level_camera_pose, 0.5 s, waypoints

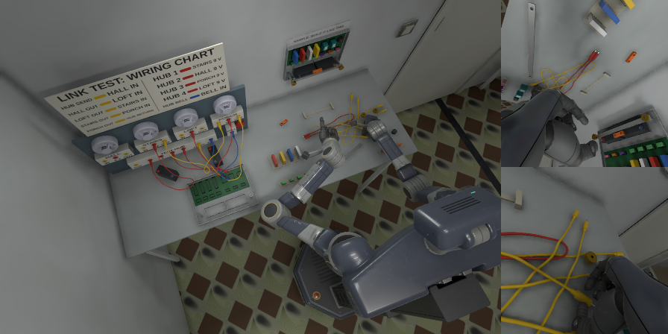R 551 1476 770, 0 100 0, 28 0 96, 10, tips 17 29 106, 18 65 108, 6 43 75, -10 40 66, -22 39 60. L 273 1193 655, -8 0 100, -26 -96 -2, 15, tips 15 -25 124, 16 -68 125, 6 -43 74, -10 -40 66, -22 -39 59. Base. Camera 1474, -3 93 36, 100 3 0
R638869443500600500528500596010t500500500i500500500m500500500r500500500l500500500 L568798414492500600474404498015t500500500i500500500m500500500r500500500l500500500 B500500500

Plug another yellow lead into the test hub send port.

R638869443500600500528500596000t500504500i501490500m499500500r500501500l500500499 L568798414492500600474404498016
